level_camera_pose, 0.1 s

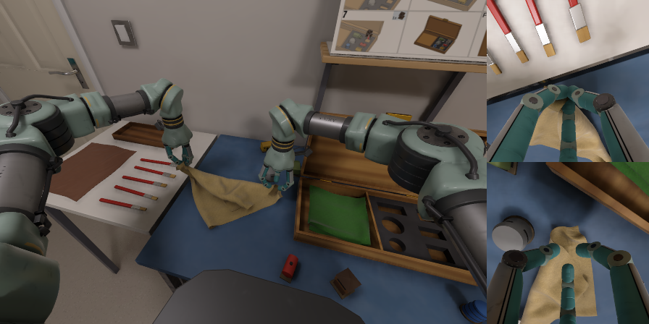R 106 468 444, -1 100 0, -28 0 -96, 25, tips 0 -21 147, 18 10 146, -18 11 146. L -212 446 530, 0 100 0, 9 0 100, 0, tips 0 6 148, 6 -3 148, -10 -4 147. Base. Head 15 40. Camera 525, 0 65 76, 100 0 0
R526617361499600500472500404025t500500500i500500500m500500500 L447612382500600500509500600000t500500500i500500500m500500500 B500500500 E500500

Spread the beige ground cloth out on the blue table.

R518611358490600500461497408025t500501500m501499500 L447612382500600500509500600017t500480488i477513483m523513484
